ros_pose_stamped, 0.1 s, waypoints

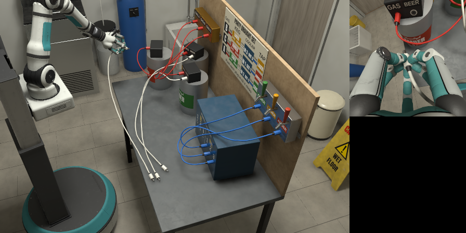R 596 222 288, 74 -15 -66, -68 -11 -73, 13, tips 0 -15 142, 13 -4 141, 9 11 141, -9 11 141, -13 -5 142. Base. Camera -143 -1522 1452, 39 62 -68, 85 -53 0
pose: {position: {x: 0.5962, y: 0.2219, z: 0.2878}, orientation: {x: -0.659, y: 0.629, z: -0.347, w: 0.221}}
gripper: {position: 0.0127}
thumb: {thumb_x: 0.0000, thumb_y: -0.0154, thumb_z: 0.1419}
index: {index_x: 0.0127, index_y: -0.0042, index_z: 0.1408}
middle: {middle_x: 0.0086, middle_y: 0.0107, middle_z: 0.1415}
ring: {ring_x: -0.0088, ring_y: 0.0108, ring_z: 0.1414}
little: {little_x: -0.0133, little_y: -0.0046, little_z: 0.1416}
base: {forward: 0.0000, left: 0.0000, turn_left: 0.000}

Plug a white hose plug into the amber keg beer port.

pose: {position: {x: 0.6440, y: 0.2013, z: 0.2750}, orientation: {x: -0.505, y: 0.716, z: -0.413, w: 0.249}}
gripper: {position: 0.0000}
thumb: {thumb_x: 0.0000, thumb_y: 0.0027, thumb_z: 0.1297}
index: {index_x: -0.0163, index_y: 0.0057, index_z: 0.1158}
middle: {middle_x: -0.0085, middle_y: -0.0112, middle_z: 0.1212}
ring: {ring_x: 0.0088, ring_y: -0.0112, ring_z: 0.1196}
little: {little_x: 0.0157, little_y: 0.0044, little_z: 0.1156}
base: {forward: -0.0002, left: 0.0001, turn_left: 0.000}
